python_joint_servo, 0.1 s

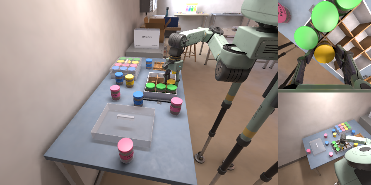R joints 91 101 -71 144 -68 92 8, 485 -76 76, 0 0 -100, 73 -69 0, 66. Torso joints 597. Base. Camera 526 656 506, 18 -80 -58, -98 -21 -1
arm.servo_j([1.587, 1.759, -1.235, 2.509, -1.187, 1.612, 0.146])
arm.gripper.move(0.066)
torso.move(0.597)
base.move(0.000, 0.000, 0.000)

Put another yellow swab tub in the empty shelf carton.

arm.servo_j([1.588, 1.767, -1.211, 2.501, -1.163, 1.622, 0.143])
